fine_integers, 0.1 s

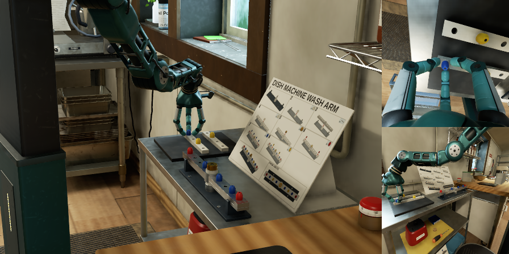R 534 323 40, 0 0 -100, -49 -87 0, 25, tips 0 -21 152, 18 10 152, -18 10 153. Base. Camera -440 -1240 621, 51 81 -29, 85 -53 1
53420,32340,4044,-30345,8009,-32,2500,0,-2087,15212,1791,1034,15228,-1806,1042,15267,0,0,0

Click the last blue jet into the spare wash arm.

53463,32371,3986,-30324,7995,-65,2474,0,-2027,15225,1803,1037,15225,-1783,1033,15255,-2,2,1
